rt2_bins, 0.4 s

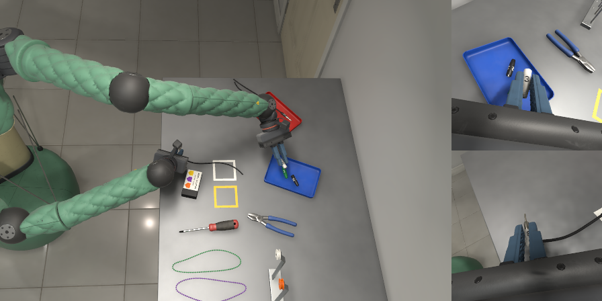R 621 551 43, -43 64 -64, 82 57 2, 9. L 887 815 82, 80 -15 -58, -19 -98 -1, 12. Camera 1290 105 1505, -34 35 -87, 62 78 7

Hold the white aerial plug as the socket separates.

0 128 129 115 127 130 129 255 178 166 105 125 126 161 255
